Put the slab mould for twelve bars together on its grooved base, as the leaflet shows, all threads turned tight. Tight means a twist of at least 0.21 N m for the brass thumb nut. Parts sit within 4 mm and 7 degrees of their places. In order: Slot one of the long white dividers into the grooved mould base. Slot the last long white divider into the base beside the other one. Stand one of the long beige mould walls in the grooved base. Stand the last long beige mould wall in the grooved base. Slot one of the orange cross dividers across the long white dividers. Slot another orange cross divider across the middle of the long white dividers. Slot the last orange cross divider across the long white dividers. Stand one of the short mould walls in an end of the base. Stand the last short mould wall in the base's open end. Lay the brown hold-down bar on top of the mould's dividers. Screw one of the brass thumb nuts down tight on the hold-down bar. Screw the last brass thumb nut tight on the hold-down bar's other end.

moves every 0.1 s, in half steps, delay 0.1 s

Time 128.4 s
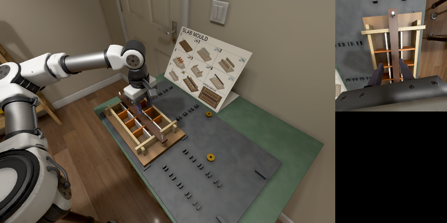C548 R476615356498600499436499423042e385567345

R593516444500462500500
R595518444500462500500
R595518444500460500500
R595518444502460498500
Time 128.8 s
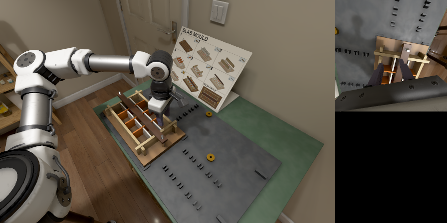C548 R495618345498600500459499409042e403561351

R593516444502462498500
R595518446500462498500
R595518444500462498500
R595518446500462498500
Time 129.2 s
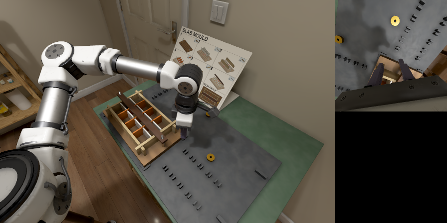C548 R514622333499600500484500401042e423557354

R593522444500462498500
R585530449500464500500
R567542459500472500500e580518493
R546548473500480500500
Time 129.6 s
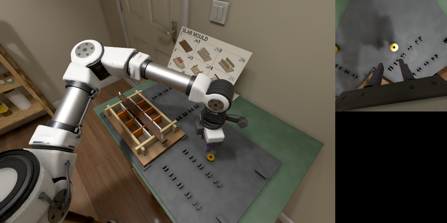C548 R532627323499600501510501400042e445557352

R526546484500488498500
R512538492
R504528498
R502518498
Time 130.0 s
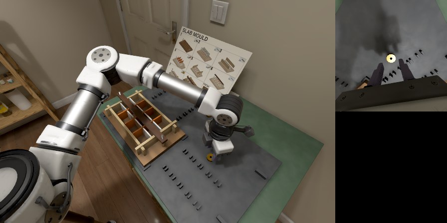C548 R537636319499600501517501401042e453561352

R500512500
R500508500
hold
hold
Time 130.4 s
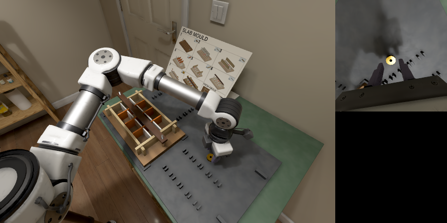C548 R537638319499600501517501401042e454562352

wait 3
R500516502
R500532502500498500500
R500542502
R500536500
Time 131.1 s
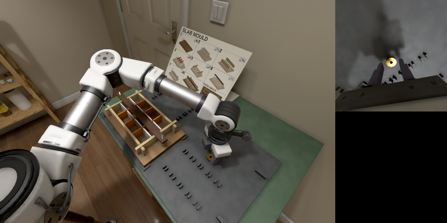C548 R537642320499600501517501402042e454564353

R500522500
hold
hold
R500498500500500500460
R500498500500500500460
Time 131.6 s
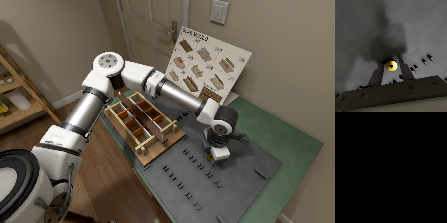C548 R537646320499600501517501402042e455566353

R500500500500500500460
R500500500500500500462
hold
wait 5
R500482500
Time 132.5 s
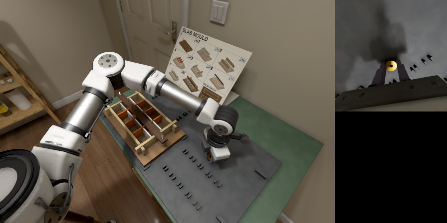C548 R537646320499600501517501402029e455566353

R498460500
R492432502500494500500
R484420504500486500500
R476436506500474500500e466474499
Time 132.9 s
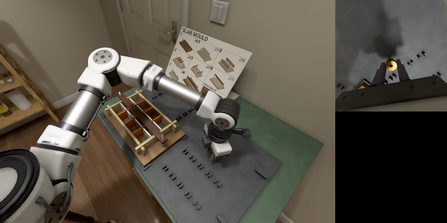C548 R536636320500600501520501402029e453562353

R468464507500464500500e464504509
R464482509500458500500e462510511
R464486511500458500500
R464486509500460502500
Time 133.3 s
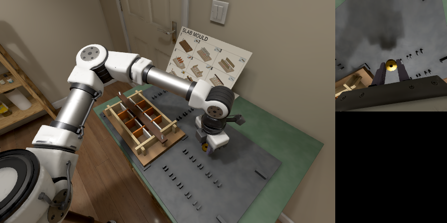C548 R530629322500600501543501410029e446560354

R464486507500460502500e462500505
R464486509500458500500e462516509
R462486509500458500500e458510507
R462486509500460500500
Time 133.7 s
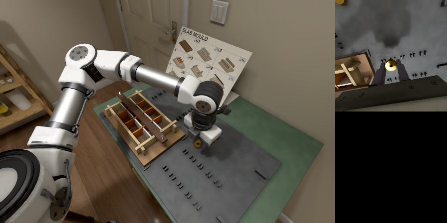C548 R523626323500600501567501426029e438560355

R462486507500460502500
R464486509500460500500e460492497
R464486509500458500500e462516505
R464486509500458500500e460518505
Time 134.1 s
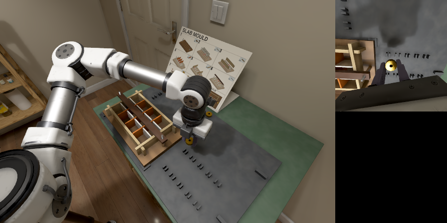C548 R515623325500600501585501448029e430558354

R464486509500460500500e462500497
R464486509500460502500
R464486509500460500500
R464486509500458500500
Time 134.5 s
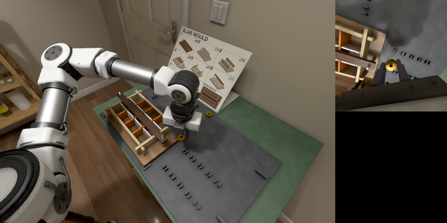C548 R508620327499600501597501474029e422559354

R462486509500460500500e458502493
R462486507498460502500e462518499
R464488509498460502500e464514497
R464486509500458502500e460498491
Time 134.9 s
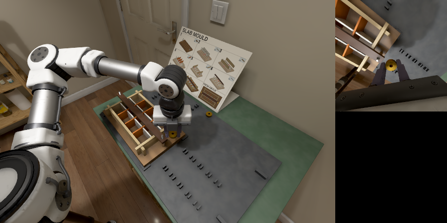C548 R500618329499600500600501502029e414559353

R464486509502460500500e460484483
R466488507500462500500
R472490508500468500500
R480502506500476500500
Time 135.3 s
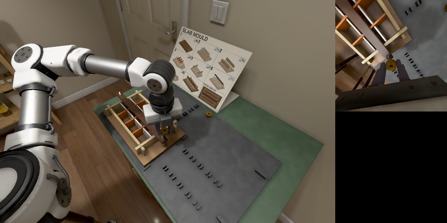C548 R493615331499600500596501529029e405557350

R486514504500484500500
R492522502
R498520500
R500516500500500500500
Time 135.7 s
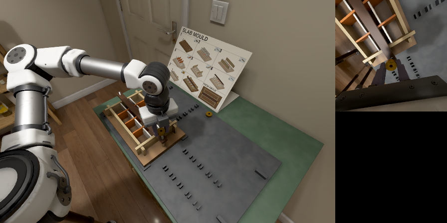C548 R491618332499600500592501538029e402556349

R500512500
hold
hold
hold
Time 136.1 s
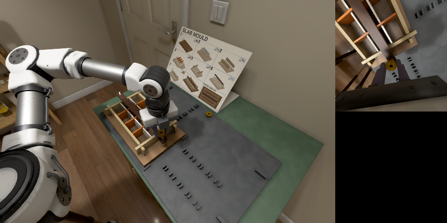C548 R491620331499600500592501538029e402557349

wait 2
R502502500
R502506500
R502510500500500498500
R502512500
R502512500
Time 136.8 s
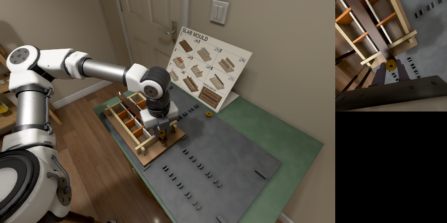C548 R491621332500600500592500538029e402558350

R500512498
R500512498
R500510500
R500510500
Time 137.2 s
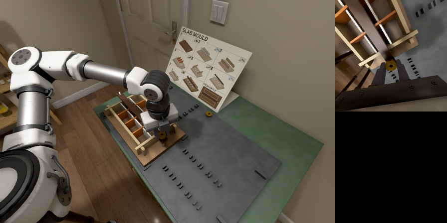C548 R491623331500600500592500538029e402559350

hold
hold
R500504500500542500500
R502504500500586500500
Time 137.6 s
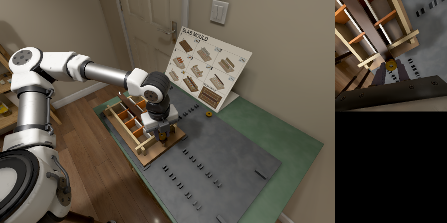C548 R491624332500600500592500538029e402559350

R502504500500612500500
R502502500500616498500e504548514
R502502500500616498500
R502502500500616498500
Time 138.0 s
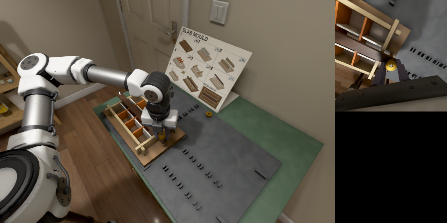C548 R491624331500600500596500474029e403566352

R502502500500616498500
R502502500500616498500
R502502500500614498500
R502502500500614498500
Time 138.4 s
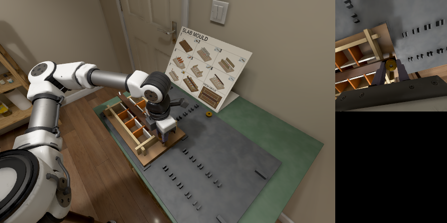C548 R491625331499600500549500413029e404573354

R502502500500616498500
R502502500500616498500
R502502498500616498500e496502500
R502502498500616498500
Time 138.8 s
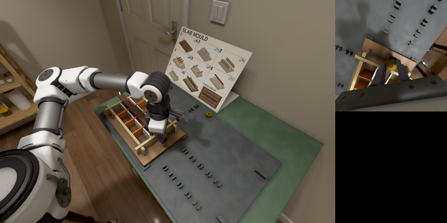C548 R491625331499600500473500404029e405579355

R502502498500616498500
R500502498500614498500e500500498
R500502498500614498500e496484496
R500502498500614498500
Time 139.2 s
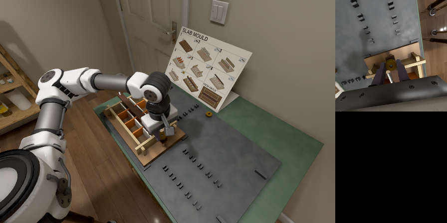C548 R491625331499600500413499451029e405579355

R500502498500616498500
R500502498500616498500e496502500
R500502498500616498500e494492498
R500502498500614498500
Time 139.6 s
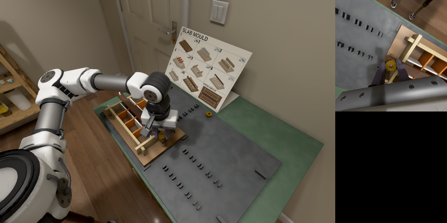C548 R491625331500600500404500527029e404579355

R500502500500614500500e502514502
R500502500500614500500e496496500
R498502500500614498500
R498502500500608498510e498512500
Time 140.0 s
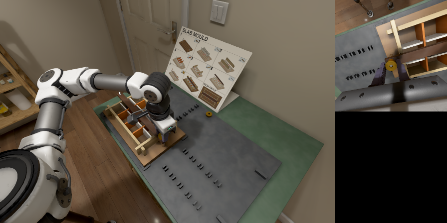C548 R491625331500600500451500587029e404579355

R498502500500578500507
R500502500500542500500
R500502500500516500500
R500500500
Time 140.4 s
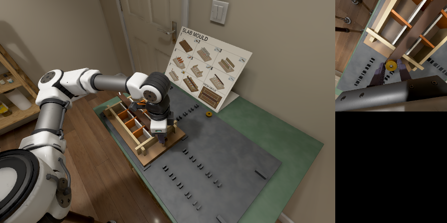C548 R491625331500600500504500600036e404581356

hold
hold
hold
hold
R500500500500456500504
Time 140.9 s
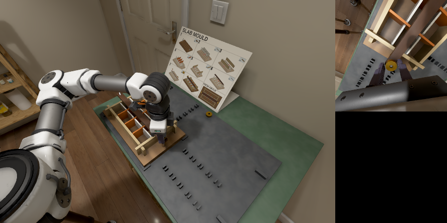C548 R491625331500600500506500600036e404581356

R500500500500412500500
R500500500500388500500
R500500500500388502500
R500500500498388502500
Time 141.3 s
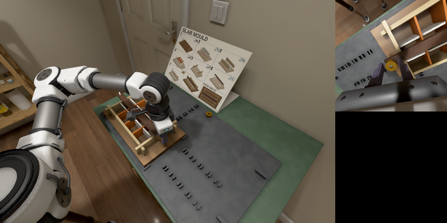C548 R491625331500600500451500587040e404577355

R500500500498388500500
R500500500500388500500
R500500498500388500500
R502500498500388500500
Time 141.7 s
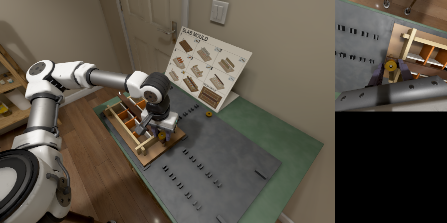C548 R491625331500600500404500528040e403571354

R500500500498388500500
R500500500498388500500
R500500500500386500500
R500500498500386500500
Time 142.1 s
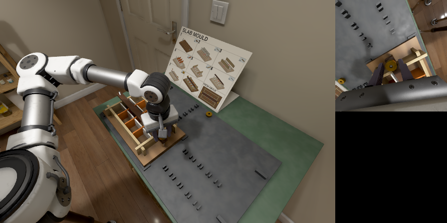C548 R491625331500600500412500453040e402564352

R500500500500388500500e500478492
R500500500498388500500e500498498
R502500500498388500500e500496498
R500500500500388500500e500506502
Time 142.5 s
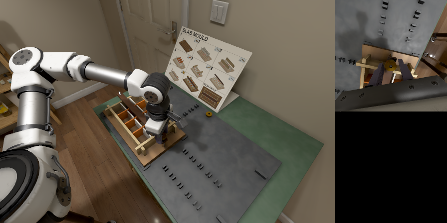C548 R491625331500600500470500405040e402559350

R500500500500388500500
R500500500500388500500e500504502
R500500500500386502500e500502502
R500500500498388500500e500504500
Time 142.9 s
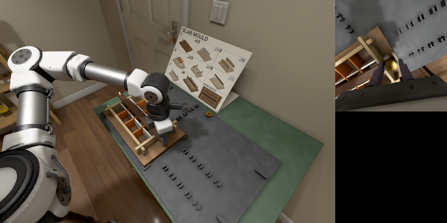C548 R491625331500600500536500407040e402558350

R500500500498388500500e500504500
R500500500500388500500e500494498
R500500500500386502500e502502502
R500500500500386502500e504498500
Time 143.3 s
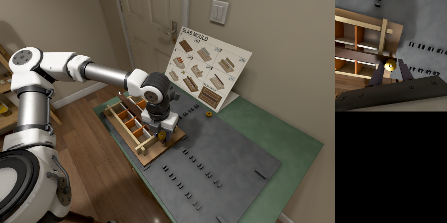C548 R491625331500600500595500468040e402559350

R500500500500394500475
R500500500500424500500
R500500500500460500500
R502500500500486500500
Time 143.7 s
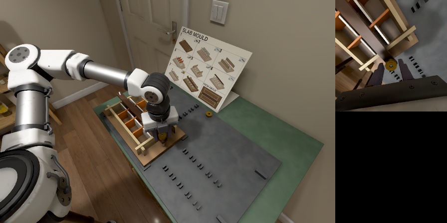C548 R491625331500600500595500530040e402556349

R500500500500496500500
hold
hold
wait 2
R500500500500544500500e500524510
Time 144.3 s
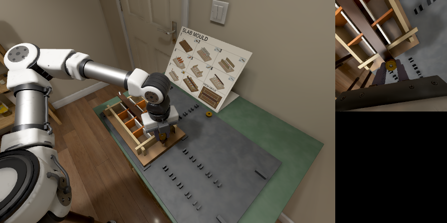C548 R491625331500600500594500533027e402556349

R500500500500586500500
R500500500500610500500
R500500500500612498500
R502500500500612498500
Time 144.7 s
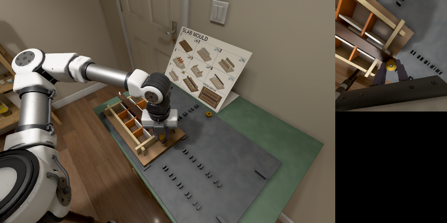C548 R491625331499600500599501487027e403561351

R502498502500612498500
R502498502500612498500
R502498500500614498500
R502498500500614498500
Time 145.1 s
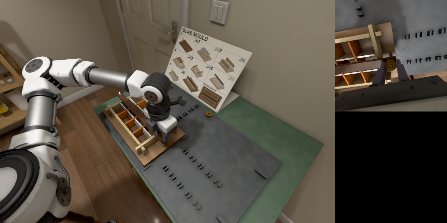C548 R491625331499600500562500422027e403568353

R502498500500612498500
R502498500500612498500
R502498500500612498500e506538506
R502498498500612498500
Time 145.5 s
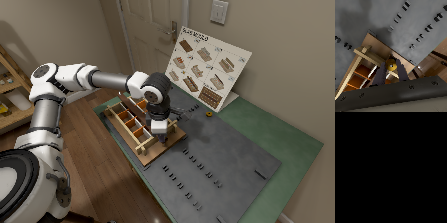C548 R491625331499600500489500401027e404575355

R502498498500612498500e500514502
R502498498500614498500e498490498
R502498498500614498500
R500498498498612498500
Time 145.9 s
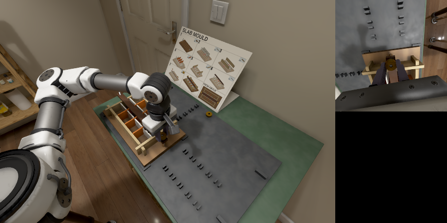C548 R491625332499600500423500437027e404578355

R500498498498612498500e496498498
R500498496500612498500e494492498
R500498496500614498500
R500498498500614498500e498516502
